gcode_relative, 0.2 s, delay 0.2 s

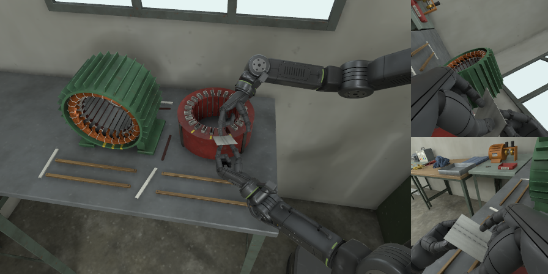R 580 -109 173, -35 68 -64, 91 42 -4, 48, tips 13 -2 104, 13 80 106, 5 37 62, -8 34 55, -17 33 50. L 590 -52 157, 35 -86 36, -93 -38 0, 10, tips 13 -23 104, 13 -55 105, 5 -37 62, -8 -34 56, -18 -33 51. Base. Camera 510 427 742, 19 -64 -75, -96 -28 0

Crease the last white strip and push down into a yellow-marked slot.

T1 G91 G1 X-1.4 Y3.1 Z-4.6 A0.1 B-0.1 C0.1 S47.9
T2 G91 G1 X0.0 Y0.0 Z0.0 A0.0 B0.0 C0.0 S9.8
